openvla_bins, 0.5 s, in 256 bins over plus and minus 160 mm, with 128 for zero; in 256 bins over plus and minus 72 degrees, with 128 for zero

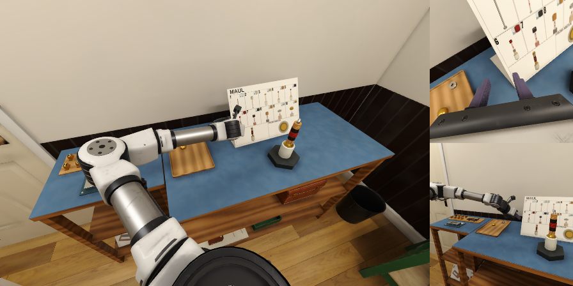R 76 -64 781, 10 -9 99, 99 9 -9, 48. Base. Head 13 44. Camera 633, 0 -72 -69

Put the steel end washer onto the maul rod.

44 125 175 129 115 116 111 128 128 128 128 128
